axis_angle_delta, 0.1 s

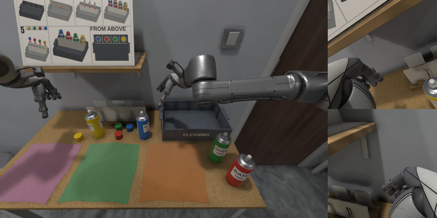R 630 21 236, -1 59 -81, 100 -1 -2, 104, tips 9 -10 133, 25 112 135, 7 113 135, -11 113 131. L 550 432 244, 0 0 -100, -94 -34 0, 104, tips 9 10 133, 25 -112 135, 6 -113 135, -11 -113 131. Base. Head 0 38. Camera 141 2 546, 79 0 -62, 0 -100 0

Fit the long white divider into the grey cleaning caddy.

right position: -0.6 2.0 -0.3; rotation: -0.73 -0.48 0.49 1.4; thumb: 0.0 0.0 0.0; index: 0.0 0.0 0.0; ring: 0.0 0.0 0.0
left position: 0.0 0.0 0.0; rotation: 0.97 -0.11 -0.22 0.1
base: 0.0 0.0 0.0
head: -0.1 0.0
